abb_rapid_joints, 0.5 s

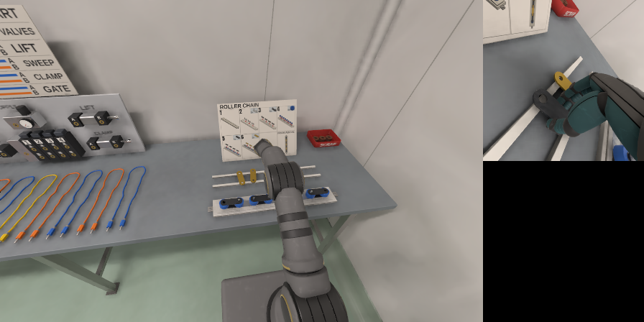R joints -2 56 -8 65 -35 60 101, 602 -125 18, 0 0 -100, 9 -100 0, 24, tips 13 19 105, 17 56 105, 4 56 105. Torso joints 552. Base. Head -8 43. Camera 23 147 670, 72 -10 -68, -14 -99 0
MoveAbsJ [-2.2,55.7,-7.9,64.8,-35.4,59.8,100.8], vmax, fine, tool0;
g_MoveTo 24.3;
Set_thumb [12.8,19.2,104.6];
Set_index [17.4,55.8,105.1];
Set_middle [3.7,56.4,105.0];
Set_torso [552.2];
Set_base [0.0,0.0,0.0];
Set_head [-7.9,43.1];

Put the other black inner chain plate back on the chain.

MoveAbsJ [-1.5,36.3,-6.9,85.7,-40.1,47.4,88.1], vmax, fine, tool0;
g_MoveTo 9.4;
Set_thumb [13.8,33.4,101.5];
Set_index [17.0,46.9,102.5];
Set_middle [3.9,51.6,103.2];
